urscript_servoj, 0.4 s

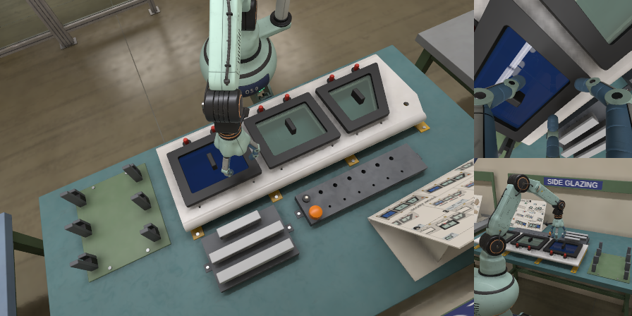R joints 29 19 98 5 54 -43, 417 -237 120, 0 0 -100, 98 19 0, 76, tips 0 -52 147, 38 22 147, -37 21 147. Torso joints 232. Base. Camera 809 -328 866, -46 11 -88, 43 90 -11
servoj([0.5097, 0.3363, 1.7132, 0.0949, 0.9492, -0.7548])
rq_move(118)
set_thumb([0.000, -0.052, 0.147])
set_index([0.038, 0.022, 0.147])
set_middle([-0.037, 0.021, 0.147])
set_torso([0.232])
set_base([0.000, 0.000, 0.0000])

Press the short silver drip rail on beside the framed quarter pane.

servoj([0.3547, 0.4460, 1.5086, 0.0659, 1.0350, -0.4332])
rq_move(150)
set_thumb([0.000, -0.039, 0.147])
set_index([0.032, 0.018, 0.147])
set_middle([-0.031, 0.018, 0.147])
